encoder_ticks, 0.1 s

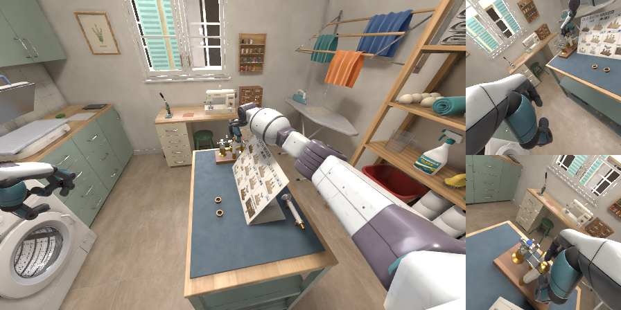R joints 81 21 -61 46 57 -58 7, 982 -191 190, -1 -2 -100, 97 24 -1, 21, tips 24 29 134, 25 86 135, 9 54 86. L joints 100 96 -85 130 83 -60 19, 483 420 344, -1 0 -100, -95 30 1, 17, tips 24 -32 133, 25 -85 135, 8 -54 93. Torso joints 561. Base. Camera 123 -17 707, 79 -15 -59, -18 -98 0
2966,2288,1358,2575,2698,1387,2130,21,24,29,134,25,86,135,9,54,86,3185,3141,1079,3523,2993,1369,2259,17,24,-32,133,25,-85,135,8,-54,93,561,0,0,2048

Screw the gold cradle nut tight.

2973,2262,1411,2481,2840,1386,1822,14,24,34,133,26,79,135,8,54,93,3185,3141,1079,3523,2992,1369,2259,17,24,-33,133,25,-85,135,9,-54,92,561,0,0,2048
